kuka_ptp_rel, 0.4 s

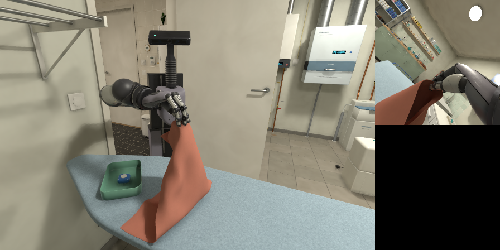R joints 111 41 80 56 -28 -34 -51, 709 -147 1134, 52 44 -73, 56 47 69, 0, tips 13 36 106, 17 47 107, 5 44 107, -10 38 102. Torso joints 683. Camera 1124 -288 1279, -88 33 -33, 34 94 1

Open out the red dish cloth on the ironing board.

PTP_REL {A1 2.85, A2 -1.01, A3 -0.79, A4 -1.75, A5 0.04, A6 -0.68, A7 2.28}
